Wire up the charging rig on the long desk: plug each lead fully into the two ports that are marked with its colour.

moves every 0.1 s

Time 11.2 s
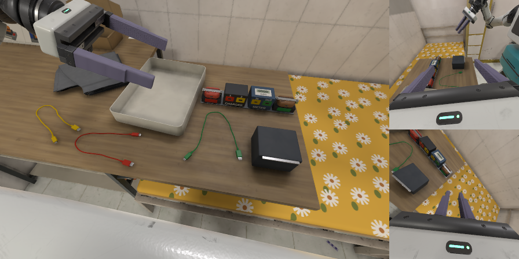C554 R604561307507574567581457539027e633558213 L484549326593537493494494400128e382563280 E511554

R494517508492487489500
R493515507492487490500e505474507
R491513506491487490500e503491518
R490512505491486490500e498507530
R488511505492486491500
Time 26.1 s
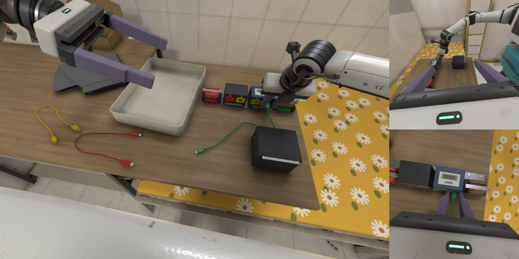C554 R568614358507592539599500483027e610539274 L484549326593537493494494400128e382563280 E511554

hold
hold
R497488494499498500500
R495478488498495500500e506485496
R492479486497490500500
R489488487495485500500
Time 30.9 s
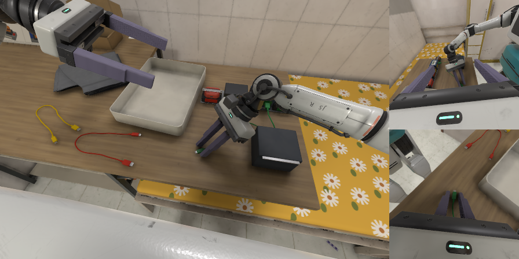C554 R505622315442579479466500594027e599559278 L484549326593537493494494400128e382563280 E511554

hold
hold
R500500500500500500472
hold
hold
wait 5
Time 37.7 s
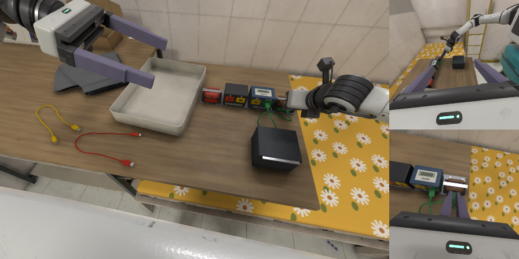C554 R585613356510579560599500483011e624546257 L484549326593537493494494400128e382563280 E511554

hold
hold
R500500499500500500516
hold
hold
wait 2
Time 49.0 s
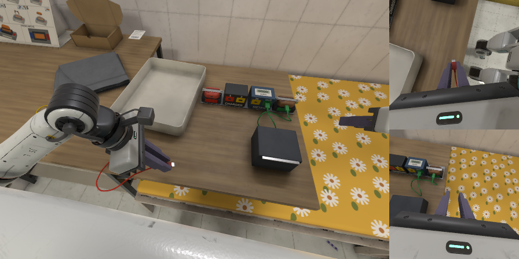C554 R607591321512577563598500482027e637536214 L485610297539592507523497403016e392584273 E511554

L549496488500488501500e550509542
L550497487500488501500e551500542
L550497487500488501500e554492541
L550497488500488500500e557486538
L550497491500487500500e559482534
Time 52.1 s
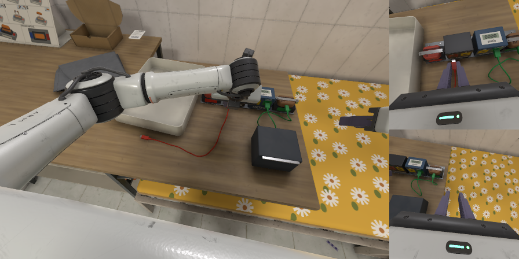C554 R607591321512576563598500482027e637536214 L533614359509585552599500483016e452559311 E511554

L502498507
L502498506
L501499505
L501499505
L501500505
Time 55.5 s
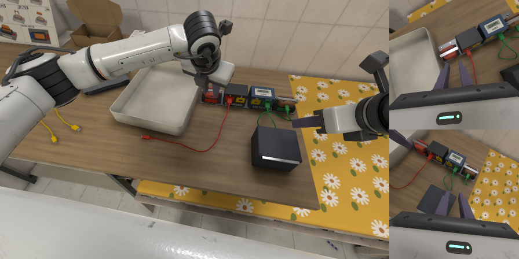C554 R572593322492583555598497519027e634536237 L512599360517590540587505452028e429551314 E511554

R450503501497484500500e488501535 L452498518495518503500
R450503501498484500500e486499535 L451500519496517503500
R450503502498484501500 L450500515497518502500
R449502502498484501500 L448500510497518501500
R448502501499483501500 L447500504497518501500
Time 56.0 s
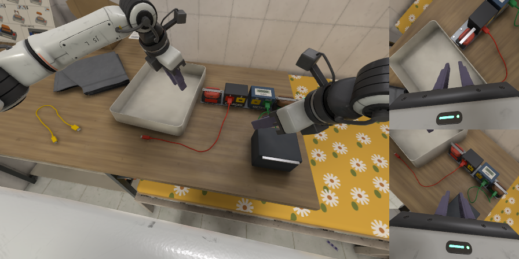C554 R544594323477586546588498548027e625536257 L485599369525593526566503425028e408548307 E511554

R448503501499483501500 L447500499497519501500
R449503502500484502500e475501531 L447500494497519500500
R448503502500484502500 L446500491498519500500
R448504501500483502500 L447500489498519500500
R448505501501484503500 L448501487498519499500
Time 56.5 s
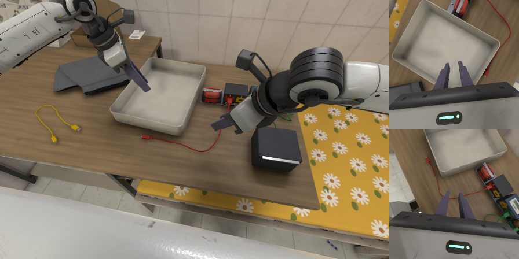C554 R515596324462586535568501573027e611538274 L456599365532594512536500407028e391547297 E511554

R449506502502484503500 L448500485498519498500
R450506502502485503500 L448500484498518498500
R451508502502486503500e469508519 L449500483499518498500
R453511502502487503500e470509516 L449502482499518497500
R456513502502488503500e471512513 L449503482499518496500
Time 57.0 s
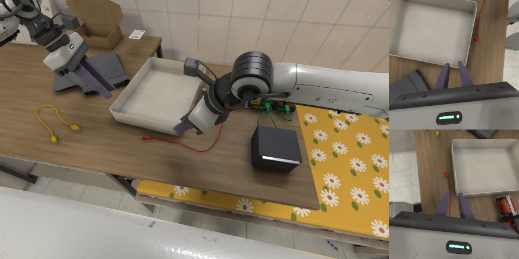C554 R487601324449583525545501589027e593543285 L427599356538592497502496400028e380545286 E511554

R460515502502490503500e470513511 L449503483499518496500
R465518502501492503500 L450505483499518496500
R470519502501494502500 L453508482500517496500
R475519502501495502500 L457513483500516496500
R479517501502496502500 L462517484500515496500
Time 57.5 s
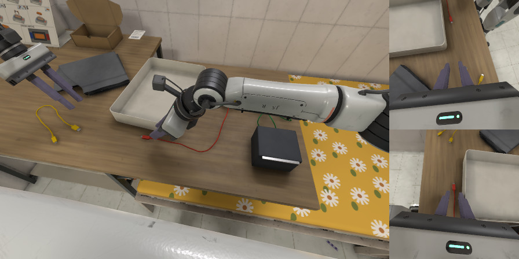C554 R469610325443580518531501595027e579551290 L401603347544588484470497405028e378545283 E511554

R483516501501498501500 L472521487500512496500
R486513501501498501500 L480523489500509497500
R492507501 L486522492500507498500
R498503501500500500500 L491518494500505499500
L495511497500503500500
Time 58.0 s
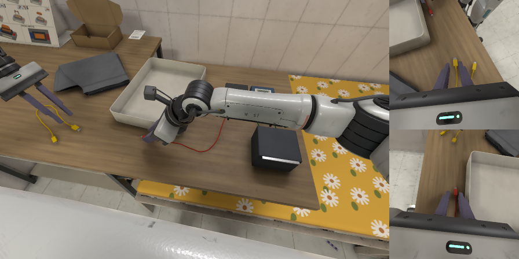C554 R463616326441579517528500596027e573555290 L390614341546586476455500411028e380549285 E511554

hold
hold
hold
hold
R496504503500499500496
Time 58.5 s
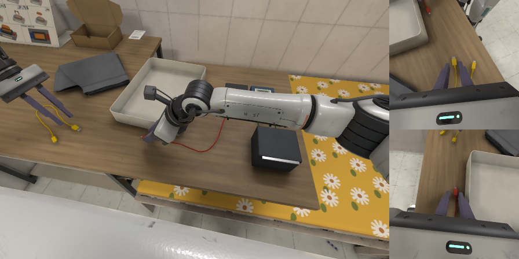C554 R463616326441579517529500596027e573555290 L389615341545586476454500411028e381549285 E511554

R492509506
R491511505 L500500500
R493510503
R495508502
R496506502
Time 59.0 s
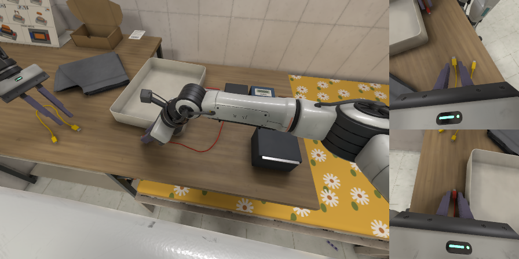C554 R459621328441579517528500596023e568557290 L389615341545586476454500411028e381549285 E511554

R497503501
hold
hold
R500500500500500500476
hold
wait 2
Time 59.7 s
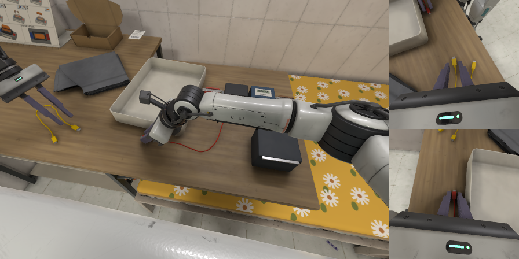C554 R458622328441579517528500596012e567558290 L389615341545586476454500411028e381549285 E511554

hold
hold
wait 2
R501490499500503499500
R502480498499506498500
R506477495498511497500
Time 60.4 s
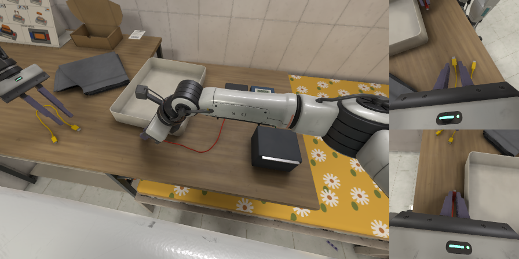C554 R459616328444580520534501594012e568555291 L389615341545586476454500411028e381549285 E511554

R510480491497515496500
R516484489497516496500
R522489489497517496500
R529493490497518497500e514488500
R533495490497518497500e519492498
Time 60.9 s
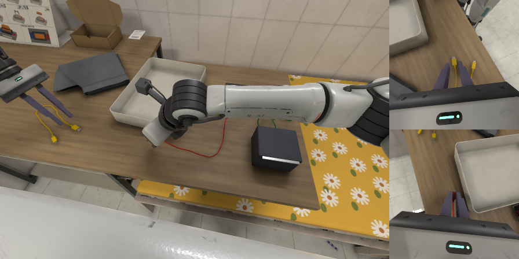C554 R471609322458585532562502578011e573547291 L390615341546586476454500411028e381549285 E511554

R536497490498517497500e519494497
R537499490499517498500
R539500492499518498500
R538501495499518498500
R535501500500518498500
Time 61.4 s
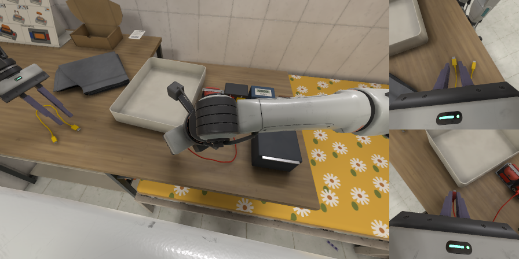C554 R491609318473587542584501554011e584546289 L389615341545586476454500411028e380549285 E511554

R532502506501518498500
R529502513501517499500
R526503520502517499500
R522503528502518499500
R519503534503518500500
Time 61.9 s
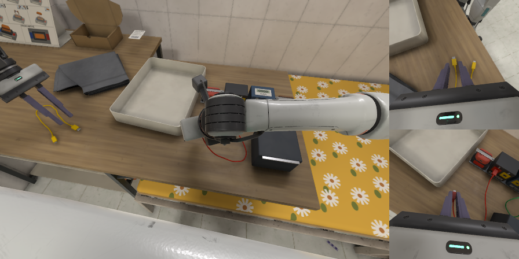C554 R506610329490585551597498522011e588548287 L389615341545586476454500411028e380549285 E511554

R516503540504517500500e492500503
R514504543504517500500
R513504544505516501500
R511503542505515501500
R510503539505513501500
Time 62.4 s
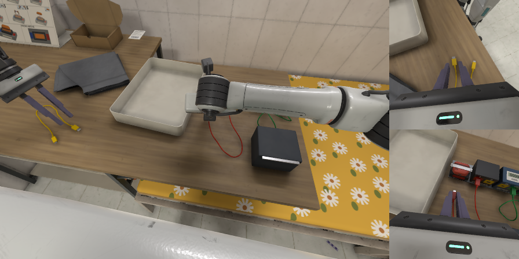C554 R513612352506581558600498491011e581549289 L389615341545586476454500411028e380549285 E511554

R508503535504511501500
R506502527503506501500
R503500519502502500500
R502500510
hold
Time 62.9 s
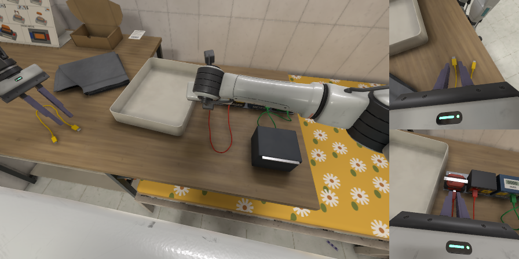C554 R516613363511579560599499483012e576551290 L389615341545586476454500411028e381549285 E511554

hold
hold
hold
R500500503
R500500506
R500500506
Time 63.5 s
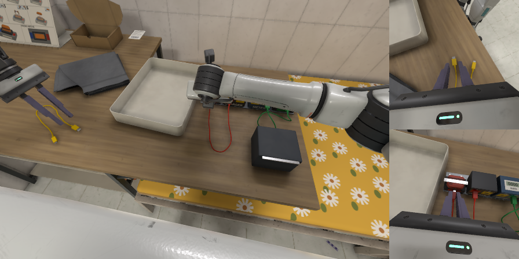C554 R516613365511579560599499483011e575551290 L389615341545586476454500411028e381549285 E511554

R501500505
R501500505
R501500505
R501500506
R502500508
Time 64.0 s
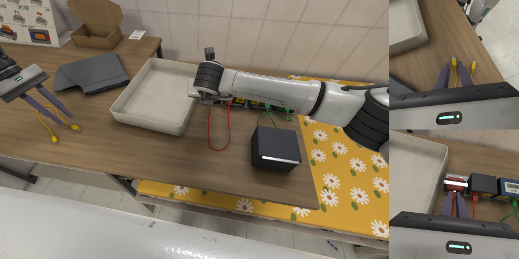C554 R516613367511580559599499483012e574551291 L389615341545586476454500411028e381549286 E511554

R502500511
R502500512
hold
hold
hold
R501500505
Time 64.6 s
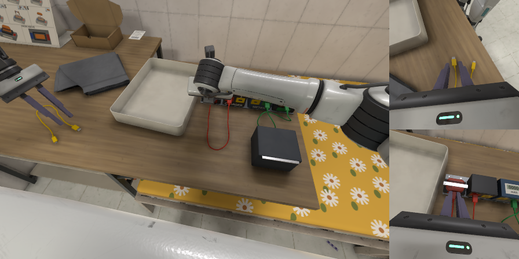C554 R516613368511580559599499483012e573550291 L389615341545586476454500411028e381549286 E511554

R500500501
R500500499
R499500498
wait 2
R499499498500500500516
hold
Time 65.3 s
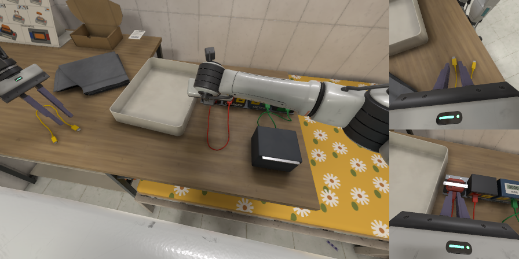C554 R516613367511579561599499483011e574551290 L389615341545586476454500411028e381549285 E511554

hold
hold
hold
R501500500
hold
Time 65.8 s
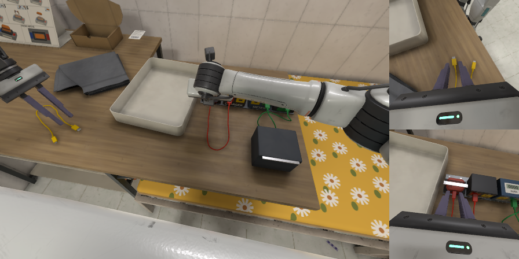C554 R516613367511579560599499483027e575551290 L389615341545586476454500411028e381549285 E511554

hold
hold
L504507498
L507513496
L507513496
L506511497
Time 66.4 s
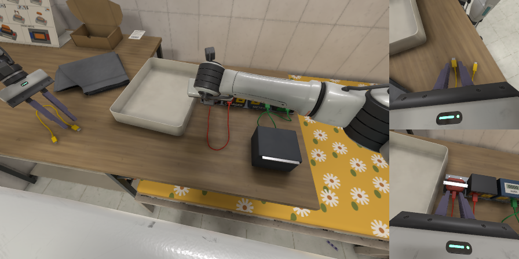C554 R516613367511579560599499483027e575551291 L392619340545586476454499411028e380550284 E511554

L505509498
L504507498
L502504499
L500502500
L500500500
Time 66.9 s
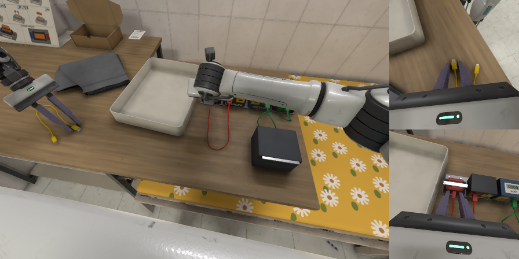C554 R516613367511579560599499483027e575551290 L393622339545586476454500411028e379551283 E511554

L500500500500500500472
hold
hold
hold
hold
hold
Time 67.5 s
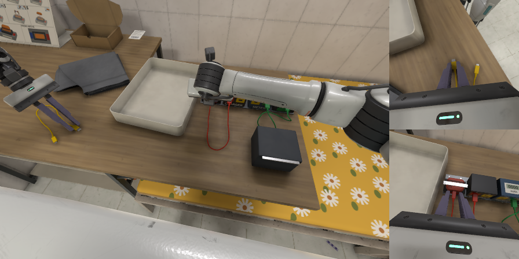C554 R516613367511579560599499483027e575551290 L393622339545586476454500411016e379551283 E511554

hold
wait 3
R499491493 L501489501500498501500
R501481487 L502478502500495502500
R513476484e519485498 L503471505500492503500
R525477484 L506469509500490503500
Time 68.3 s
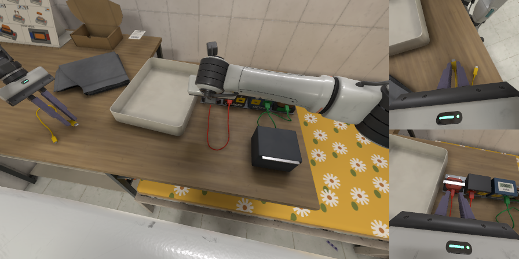C554 R518606362511579561599499483027e579547290 L394614340544587479461498408016e377548280 E511554

R536480486 L508465512500489504500
R544483486500501500500 L511463512500488504500
R547487485 L521466509500486504500
R548490483 L533471505500484505500
R548491481 L542479499500484504500
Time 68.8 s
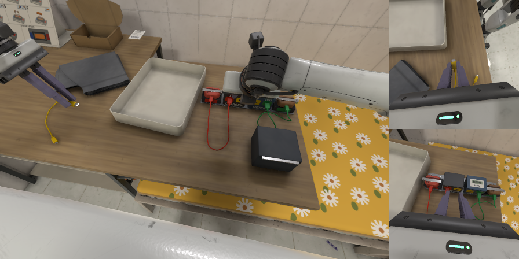C554 R541598354511579561598500483027e602542280 L404596345540591490485496401016e374543277 E511554

R548492480e540492469 L548486495500485503500
R547493479501501500500e540492464 L551492492500486502500
R547494478 L552494491500487502500
R547494478 L552496489500488502500e502497504
R546495479 L553499489500488501500
